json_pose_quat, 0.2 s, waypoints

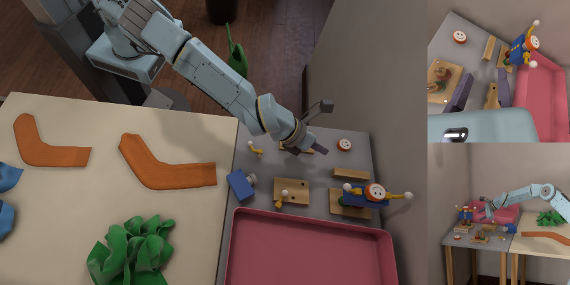R 839 -247 157, 84 13 -53, 48 -64 60, 47. Camera 713 -565 701, -22 38 -90, 91 40 -5
{"arm": {"position": [0.839, -0.247, 0.157], "rotation": [0.150, 0.778, 0.399, 0.461], "gripper": 0.047}}

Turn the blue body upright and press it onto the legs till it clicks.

{"arm": {"position": [0.799, -0.262, 0.118], "rotation": [0.123, 0.821, 0.446, 0.335]}}
